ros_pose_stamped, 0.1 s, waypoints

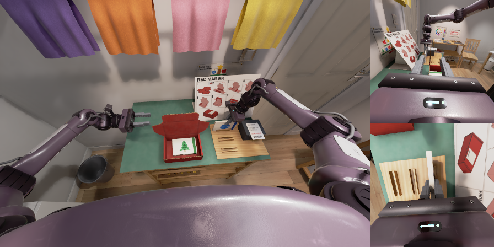R 542 -302 945, 1 31 -95, 100 -1 0, 11. L 492 144 1100, 0 -100 0, -100 0 0, 40. Base. Head -5 56. Camera 128 -6 1586, 55 -5 -83, -9 -100 0
right_pose: {position: {x: 0.5422, y: -0.3022, z: 0.9454}, orientation: {x: -0.704, y: -0.694, z: -0.111, w: 0.108}}
right_gripper: {position: 0.0105}
left_pose: {position: {x: 0.4923, y: 0.1440, z: 1.1004}, orientation: {x: 0.500, y: -0.500, z: 0.499, w: 0.501}}
left_gripper: {position: 0.0403}
base: {forward: 0.0000, left: 0.0000, turn_left: 0.000}
head: {pan: -0.085, tilt: 0.977}

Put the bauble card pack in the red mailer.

right_pose: {position: {x: 0.5357, y: -0.3007, z: 0.9737}, orientation: {x: -0.703, y: -0.694, z: -0.112, w: 0.108}}
right_gripper: {position: 0.0004}
left_pose: {position: {x: 0.4921, y: 0.1437, z: 1.1005}, orientation: {x: 0.501, y: -0.501, z: 0.499, w: 0.499}}
base: {forward: 0.0000, left: 0.0001, turn_left: 0.000}
head: {pan: -0.073, tilt: 0.976}
